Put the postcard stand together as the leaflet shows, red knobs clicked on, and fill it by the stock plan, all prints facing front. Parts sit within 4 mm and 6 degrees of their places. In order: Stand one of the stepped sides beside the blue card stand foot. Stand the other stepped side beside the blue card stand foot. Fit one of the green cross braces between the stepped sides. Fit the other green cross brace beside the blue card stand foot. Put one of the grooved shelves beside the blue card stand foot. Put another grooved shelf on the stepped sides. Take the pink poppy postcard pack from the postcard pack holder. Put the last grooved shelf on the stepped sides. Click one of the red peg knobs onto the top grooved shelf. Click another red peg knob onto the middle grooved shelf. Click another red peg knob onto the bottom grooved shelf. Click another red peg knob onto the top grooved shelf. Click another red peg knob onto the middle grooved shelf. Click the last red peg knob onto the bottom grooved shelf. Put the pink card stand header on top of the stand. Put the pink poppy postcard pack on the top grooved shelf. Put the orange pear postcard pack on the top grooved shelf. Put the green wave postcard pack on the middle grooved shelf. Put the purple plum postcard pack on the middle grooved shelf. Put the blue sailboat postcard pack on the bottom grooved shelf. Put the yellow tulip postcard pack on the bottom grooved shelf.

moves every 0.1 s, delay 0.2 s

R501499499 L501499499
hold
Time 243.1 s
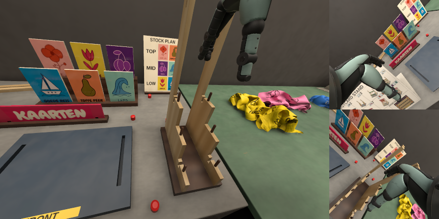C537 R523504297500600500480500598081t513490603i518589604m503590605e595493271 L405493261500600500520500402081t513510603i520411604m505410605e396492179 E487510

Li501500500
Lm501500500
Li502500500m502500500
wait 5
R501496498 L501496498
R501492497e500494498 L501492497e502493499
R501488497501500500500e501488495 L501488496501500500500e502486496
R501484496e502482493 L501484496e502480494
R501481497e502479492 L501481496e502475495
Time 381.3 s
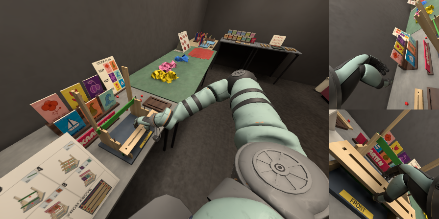C543 R478615341478597514413474541042t513509604i521563606m505563605e571541338 L379552272490596524529526408018t513476605i520446605m506446605e394512166 E467538

hold
hold
R501498500
R502498501
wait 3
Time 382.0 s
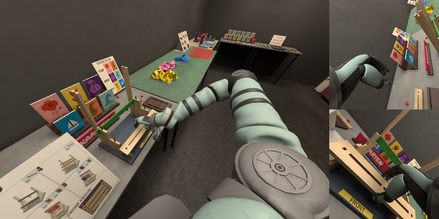C543 R478615342478597514413474541042t513509604i521563606m505563605e571541338 L379552272490596524529526408018t513476605i520446605m506446605e393512166 E467538

R501503499499499501500
R501506500498499502500
R501506500
R501504500499500501500
R499501500
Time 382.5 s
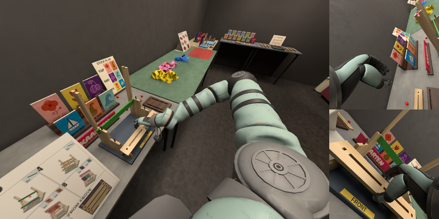C543 R478617342476596512413474541042t513509604i521563606m505563605e572543338 L379552272490596524529526408018t513476605i520446605m506446605e394512166 E467538

R498499500
R498499501t499511499i499495499m500495499
R498499501
R500500499
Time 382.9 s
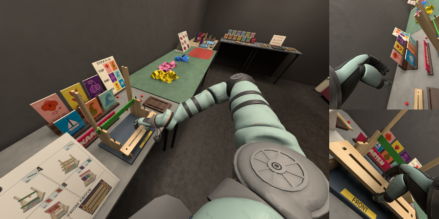C543 R478618342476596512413473541042t513509604i521563606m505563605e571544338 L379552272490596524529526408018t513476605i520446605m506446605e393512166 E467538

R502499498
R502498499
R499499500500500499500
R498499501497500493500e483485504
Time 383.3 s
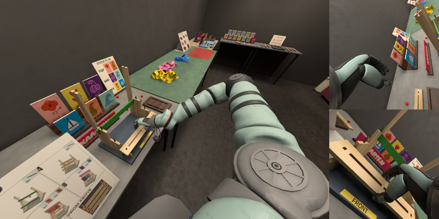C543 R477619342476596511413473541042t512509604i520563605m505563605e571544338 L379552272490596524529526408018t513476605i520446605m506446605e394512166 E467538

R498499501494500487500
R497499500493500485500
R497499500494500486500
R499498501496500491500
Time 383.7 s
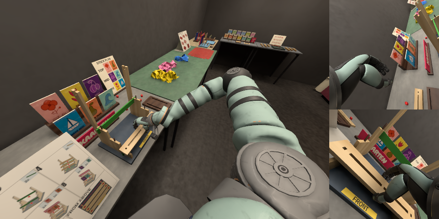C543 R477619343489599505410487542042t512509604i520563605m505563605e562535339 L379552272490596524529526408018t513476605i520446605m506446605e394511166 E467538

hold
hold
hold
R501503499
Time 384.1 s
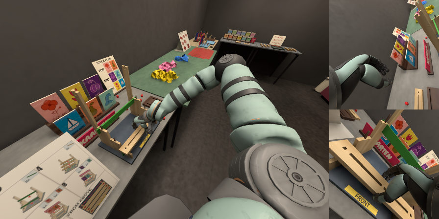C543 R477619343499600500410499543042t512509604i520563605m505563605e557530339 L379552272490596524529526408018t513476605i520446605m506446605e394511166 E467538

R501507499e495504501
R501508499e495504501
R501507499e499509502
R501505499e500509502
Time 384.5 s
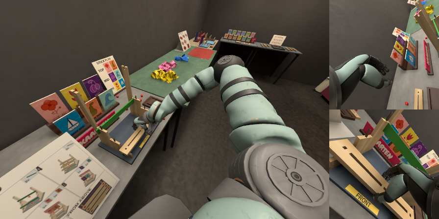C543 R476622343499600500410499543042t512509604i520563605m505563605e555532340 L379552272490596524529526408018t513476605i520446605m506446605e393512166 E467538

R501502500e499504501
R501499500e499499500
hold
hold
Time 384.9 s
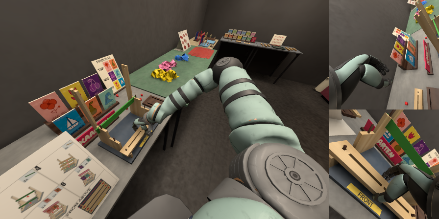C543 R477623342499600500410499543042t512509604i520563605m505563605e556532340 L379551272490596524529526408018t513476605i520446605m506446605e395510166 E467538

Rt501511499
Rt501508500i500496500m500496499
Rt500503500i500499500m500499500
Rt500499500i500501500m500501500
Rt500499500i500501500m500501500
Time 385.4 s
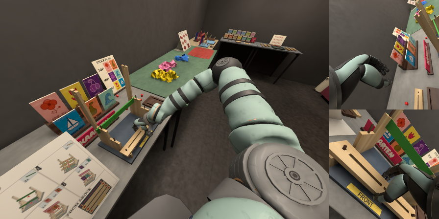C543 R477623342499600500410499543044t512508604i520564606m505564605e555533340 L379551272490596524529526408018t513476605i520446605m506446605e394511166 E467538

Rt500498500i500502500m500502500
Rt500498500i500503500m500503500
Rt500495500i500507500m500507500
Rt500495500i500509500m500509500
Rt500498500
hold
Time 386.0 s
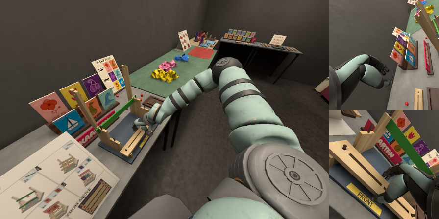C543 R477623342499600500410499543055t512504604i520571606m505571605e555533340 L379551272490596524529526408018t513476605i520446605m506446605e394511166 E467538

R500497499
R501487499
R501476499
R501471500
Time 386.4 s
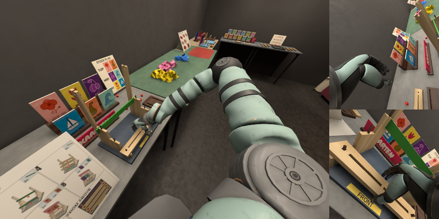C543 R477621342499600500409499543059t512503604i520574606m505575605e556531339 L379551272490596524529526408018t513476605i520446605m506446605e394511166 E467538

R502468501499502502500
R506464504497507505500
R511460508496511507500e525479489
R514457510496513507500e526477486
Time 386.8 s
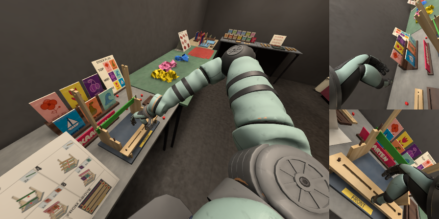C543 R478607343496600499412497547059t512503604i520575606m505575605e561521336 L379551272490596524529526408018t513476605i520446605m506446605e395511166 E467538

R515455511496514505500
R512454508497514503500
R507452506498513501500
R504451506499510499500e510482486
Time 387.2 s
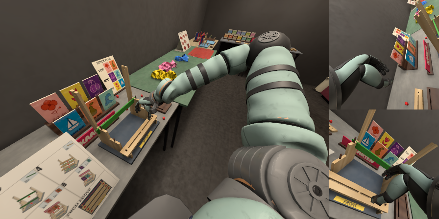C543 R483588348486599495424493565059t512503604i520575606m505575605e572512330 L379551272490596524529526408018t513476605i520446605m506446605e394511166 E467538

R502451506500507496500e506483488
R504455508502503494500
R505461510503499492500
R504475507503497492500
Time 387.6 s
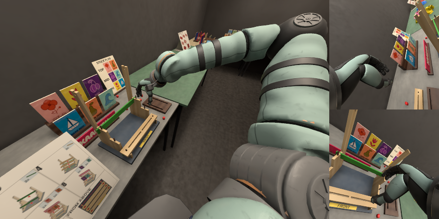C543 R485567351491600497431496572059t512503604i520575606m505575605e576504324 L379552272490596524529526408018t513476605i520446605m506446605e394511166 E467538

R502488503503496494500
R501495501
R501498500
hold
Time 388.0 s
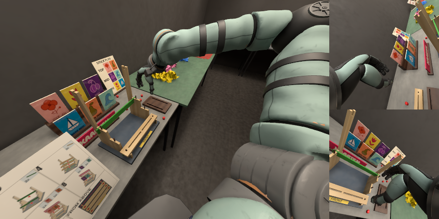C543 R486561354499600500428499569059t512503604i520575606m505575605e574501322 L379552272490596524529526408018t513476605i520446605m506446605e394511166 E467538

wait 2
R501493499e501502503 L501493498e499497500
R501484498e504501506 L502484498e497493499
R502477498e504497505 L502477497e493493498
R502474499501500500500e503494505 L502473497e489498499
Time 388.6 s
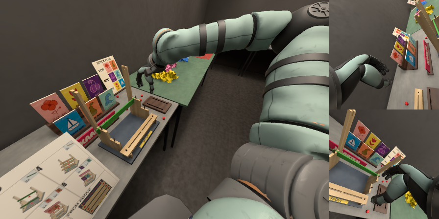C543 R485560354500600500428499569059t512503604i520575606m505575605e575503324 L379551273490596524529526408018t513476605i520446605m506446605e394511166 E467538

R501476499e501492504 L501475498e481514501
R500480499e500491503 L499479498e479521503
R499482500e500491503 L500482500e486511505
R500483501e500492503 L500484500e492499503
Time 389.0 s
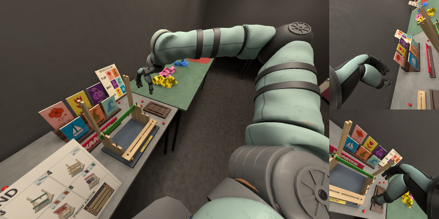C541 R483559358500600501428499569059t512503604i520575606m505575605e573509329 L376550276490596525529527408018t513476605i520446605m506446605e385523170 E467538

R502484500e500494504 L501484500e496491503
R502489500e500497505 L502488500e497489501
R501496500499500500500e499503505 Le498494501
Re499505503
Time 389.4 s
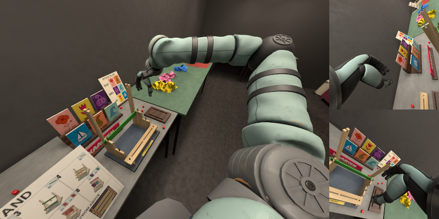C540 R481561361500600501428499569059t512503604i520575606m505575605e572516333 L374552279490596524529526408018t513476605i520446605m506446605e381529174 E467538

hold
hold
hold
B500501502
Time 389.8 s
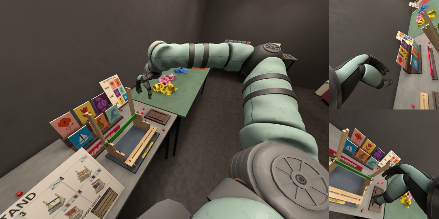C540 R480563361500600500428500569059t512503604i520575606m505575605e571518335 L374554279490597524529526408018t513476605i520446605m506446605e381531174 E467538

B498503514
B496507531
B495510544
B495511547
